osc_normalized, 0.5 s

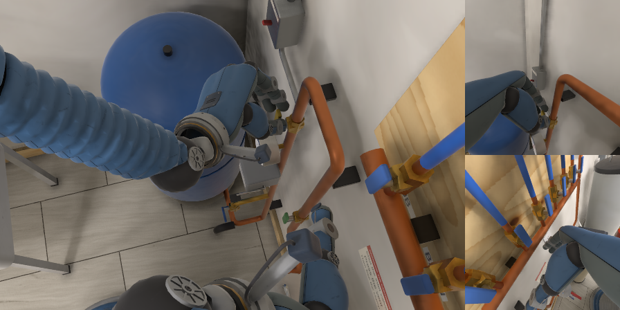R 539 -353 1469, 70 -8 -71, -40 -87 -30, 154, tips 26 -17 196, 37 167 199, 7 168 200, -22 168 194. L 788 -119 1234, 38 -44 -81, -82 -57 -7, 16, tips 26 -51 199, 37 -90 201, 7 -96 200, -22 -97 194. Camera 428 -232 2066, 27 16 -95, 51 -86 0

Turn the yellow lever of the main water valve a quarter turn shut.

[0.005, 0.001, -0.001, 0.000, 0.000, 0.000, -1.00, 0.000, 0.000, 0.000, 0.000, 0.000, 0.000, 0.000, 0.000, 0.000, 0.000, 0.000, 0.000, -0.045, -0.047, -0.007, 0.135, -0.139, 0.000, 0.86, 0.000, 0.000, 0.000, 0.000, -0.010, -0.004, 0.000, 0.055, 0.001, 0.000, 0.049, 0.000]
